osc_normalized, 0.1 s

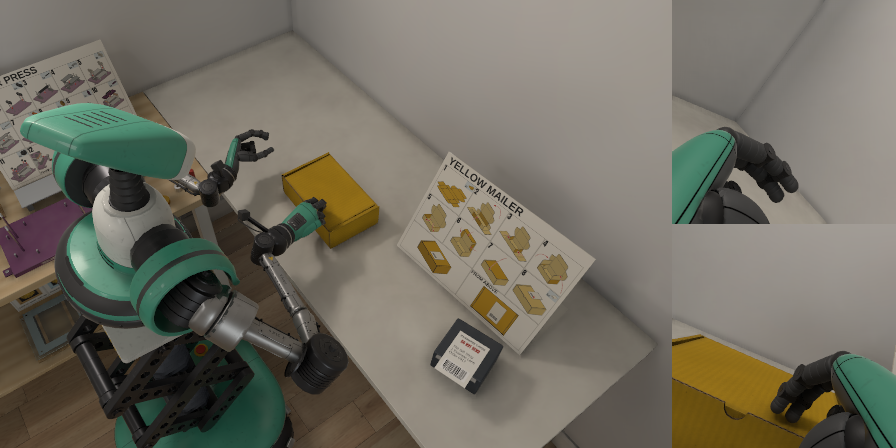R 461 -22 873, 55 32 -77, 82 -3 58, 37, tips 15 21 124, 24 72 125, 6 73 125, -10 41 66, -22 39 59. L 484 222 935, 97 -23 -12, -25 -93 -27, 30, tips 15 -25 125, 23 -69 126, 6 -70 126, -10 -40 66, -22 -39 59. Base. Camera -55 -827 2061, 37 49 -79, 80 -60 -1

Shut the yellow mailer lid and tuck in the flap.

[0.003, 0.002, 0.085, -0.006, 0.021, 0.001, 0.37, -0.001, 0.031, 0.005, 0.000, -0.025, 0.000, 0.004, 0.021, 0.006, 0.000, 0.000, 0.000, 0.000, 0.000, 0.000, 0.013, 0.000, 0.015, 0.072, 0.048, -0.056, 0.27, 0.001, 0.026, 0.000, 0.000, -0.021, -0.002, 0.000, -0.018, 0.000, 0.000, 0.000, 0.000, 0.000, 0.000, 0.000, 0.000, 0.000, 0.000]
